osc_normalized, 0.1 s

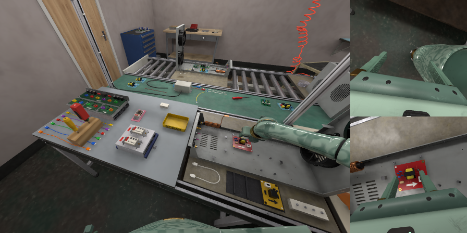R 513 -444 887, 40 -14 -91, -34 -94 -1, 56. L 111 325 674, 37 -11 -92, -26 -97 1, 110. Base. Head -2 45. Camera 119 -3 1471, 71 -2 -71, -3 -100 0

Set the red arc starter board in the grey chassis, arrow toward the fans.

[0.010, -0.007, -0.029, 0.009, 0.013, -0.008, -0.01, 0.000, 0.000, 0.000, 0.000, 0.000, 0.000, -1.00, 0.000, 0.000, 0.000, 0.000, 0.000]
